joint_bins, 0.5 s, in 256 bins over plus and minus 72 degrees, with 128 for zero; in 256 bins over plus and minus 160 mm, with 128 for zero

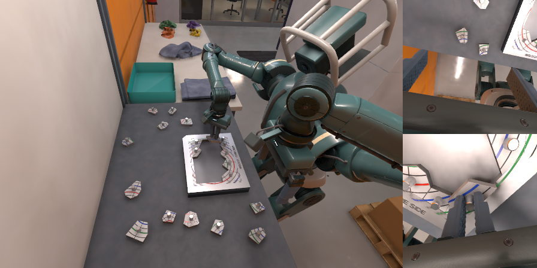R joints 100 36 -101 129 -87 80 -141, 319 -97 78, 0 1 -100, 80 -60 -1, 13. L joints 6 124 28 118 -43 99 -141, 285 303 325, 0 0 -100, 0 -100 0, 110. Torso joints 374. Base. Camera 502 551 693, -14 -72 -68, -99 13 6

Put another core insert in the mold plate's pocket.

127 128 127 128 126 127 128 0 128 128 128 128 128 128 128 255 128 128 128 128
